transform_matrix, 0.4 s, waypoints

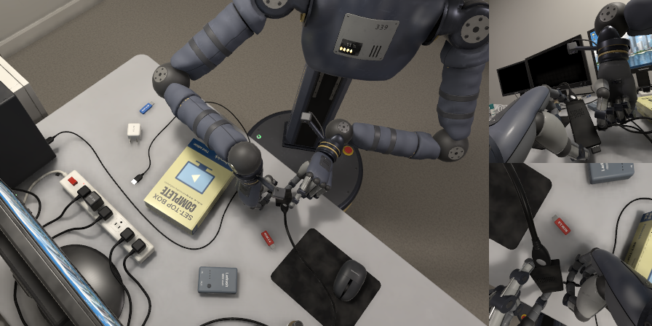R 416 -154 45, -50 55 -67, 58 -36 -73, 0, tips 17 37 107, 21 53 109, 7 45 62, -10 43 56, -22 42 50. L 431 -105 71, 60 -52 -60, -73 -6 -68, 61, tips 15 5 124, 15 -97 125, 7 -45 63, -10 -43 56, -22 -42 51. Base. Camera 880 -230 1028, -48 0 -88, -14 99 7
right matrix: 0.639 0.581 -0.504 0.416 0.756 -0.356 0.549 -0.154 0.140 -0.732 -0.667 0.045; gripper: 0.000; thumb: 0.017 0.037 0.107; index: 0.021 0.053 0.109; middle: 0.007 0.045 0.062; ring: -0.010 0.043 0.056; little: -0.022 0.042 0.050
left matrix: -0.316 -0.734 0.601 0.431 -0.850 -0.062 -0.523 -0.105 0.422 -0.676 -0.604 0.071; gripper: 0.061; thumb: 0.015 0.005 0.124; index: 0.015 -0.097 0.125; middle: 0.007 -0.045 0.063; ring: -0.010 -0.043 0.056; little: -0.022 -0.042 0.051
base: 0.000 0.000 0.000

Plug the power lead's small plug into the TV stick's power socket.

right matrix: 0.639 0.581 -0.503 0.415 0.756 -0.356 0.549 -0.154 0.140 -0.732 -0.667 0.046; thumb: 0.019 0.046 0.102; index: 0.021 0.046 0.104; ring: -0.011 0.043 0.056; little: -0.022 0.042 0.051
left matrix: -0.317 -0.733 0.602 0.431 -0.850 -0.062 -0.523 -0.105 0.421 -0.677 -0.603 0.071; gripper: 0.046; thumb: 0.015 -0.028 0.125; index: 0.017 -0.064 0.125
